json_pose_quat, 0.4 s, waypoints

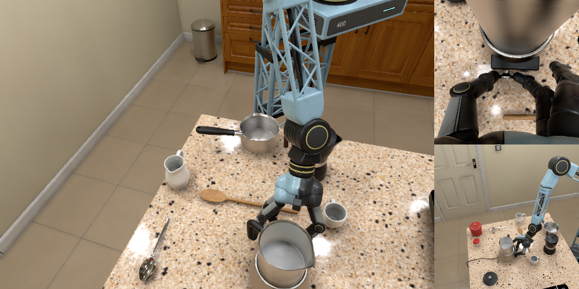R 599 -511 55, 38 -30 -87, -70 -71 -6, 27, tips 0 -27 176, 30 94 176, 0 23 177, -30 94 176. Camera 864 -803 786, -64 26 -72, 44 90 -6
{"arm": {"position": [0.599, -0.511, 0.055], "rotation": [0.066, 0.892, -0.376, 0.242], "gripper": 0.027, "thumb": [0.000, -0.027, 0.176], "index": [0.030, 0.094, 0.176], "middle": [0.000, 0.023, 0.177], "ring": [-0.030, 0.094, 0.176]}}

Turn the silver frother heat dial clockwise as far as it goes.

{"arm": {"position": [0.597, -0.511, 0.056], "rotation": [0.065, 0.891, -0.377, 0.244], "gripper": 0.029, "thumb": [0.000, -0.028, 0.176], "index": [0.030, 0.095, 0.176], "middle": [0.000, 0.024, 0.177], "ring": [-0.030, 0.095, 0.176]}}
